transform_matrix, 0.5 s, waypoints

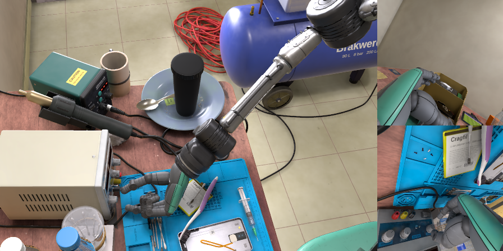R 479 -565 63, 76 -63 -15, 28 53 -80, 14, tips 15 26 125, 15 67 125, 6 43 74, -10 40 65, -21 38 58. L 502 22 209, 42 -89 -19, -86 -32 -41, 96, tips 15 12 123, 21 -106 124, 4 -106 125, -13 -107 122, -28 -104 102. Camera 700 -223 855, -45 -39 -80, -68 73 3
right matrix: -0.588 0.282 0.758 0.479 -0.562 0.532 -0.633 -0.565 -0.582 -0.798 -0.154 0.063; gripper: 0.014; thumb: 0.015 0.026 0.125; index: 0.015 0.067 0.125; middle: 0.006 0.043 0.074; ring: -0.010 0.040 0.065; little: -0.021 0.038 0.058
left matrix: -0.302 -0.856 0.420 0.502 -0.331 -0.319 -0.888 0.022 0.894 -0.407 -0.187 0.209; gripper: 0.096; thumb: 0.015 0.012 0.123; index: 0.021 -0.106 0.124; middle: 0.004 -0.106 0.125; ring: -0.013 -0.107 0.122; little: -0.028 -0.104 0.102

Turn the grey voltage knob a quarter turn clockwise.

right matrix: -0.644 -0.305 0.702 0.433 -0.729 -0.037 -0.684 -0.597 0.234 -0.952 -0.198 0.068; ring: -0.010 0.041 0.065; little: -0.021 0.039 0.059
left matrix: -0.302 -0.855 0.420 0.502 -0.332 -0.319 -0.888 0.022 0.894 -0.408 -0.188 0.209
